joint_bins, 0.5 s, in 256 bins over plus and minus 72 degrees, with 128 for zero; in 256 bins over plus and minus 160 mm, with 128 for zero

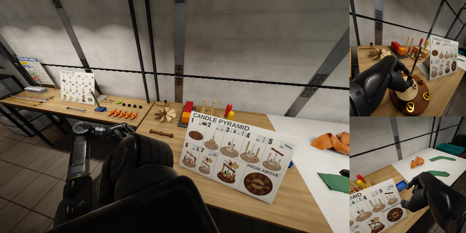R joints 73 22 -50 114 52 -85 89, 460 48 335, 1 64 -77, 100 -1 0, 21, tips 15 21 124, 15 72 126, 6 44 75, -10 40 66, -21 39 59. L joints -44 6 101 98 117 -100 -17, -25 512 148, 59 -58 -56, -77 -60 -19, 4, tips 15 -33 124, 17 -58 125, 7 -45 63, -10 -44 56, -22 -42 51. Torso joints 340. Base. Head 68 39. Camera 26 82 603, 28 72 -63, 93 -37 -1

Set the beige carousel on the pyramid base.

128 128 128 128 128 128 128 58 128 128 128 128 128 128 128 128 128 128 128 128 128 128 128 129 115 129 160 111 149 154 0 128 128 128 128 128 128 128 128 128 128 128 128 128 128 128 128 128 128 128 128 128
